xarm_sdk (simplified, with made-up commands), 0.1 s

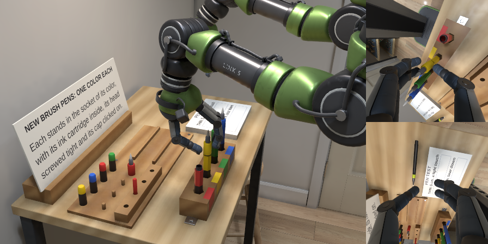R 525 -333 139, 0 1 -100, -97 -25 0, 30, tips 0 -24 145, 12 23 147, -12 23 146. L 401 31 120, -46 -15 -87, 83 27 -49, 24, tips 0 21 145, 12 -20 147, -12 -20 147. Base. Camera 194 777 585, 29 -83 -47, -94 -33 1
right.set_servo_cartesian([525.4, -332.6, 138.6, -180.0, 0.3, -75.4])
right.set_gripper_position(202)
right.move_thumb(0.0, -24.3, 145.3)
right.move_index(11.5, 22.8, 146.9)
right.move_middle(-11.5, 22.9, 146.3)
left.set_servo_cartesian([400.5, 31.0, 120.0, -150.9, 0.1, 108.3])
left.set_gripper_position(160)
left.move_thumb(0.0, 20.7, 145.3)
left.move_index(11.5, -20.0, 146.8)
left.move_middle(-11.5, -20.4, 146.7)
base.move(0.0, 0.0, 0.0)

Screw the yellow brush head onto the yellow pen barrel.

right.set_servo_cartesian([525.2, -332.5, 138.6, -180.0, 0.3, -75.4])
right.set_gripper_position(204)
right.move_index(11.5, 23.4, 146.8)
right.move_middle(-11.5, 23.0, 146.2)
left.set_servo_cartesian([398.6, 33.5, 119.5, -150.9, 0.0, 143.0])
left.set_gripper_position(162)
left.move_thumb(0.0, 21.5, 145.5)
left.move_index(11.5, -20.4, 146.0)
base.move(0.1, 0.1, 0.0)
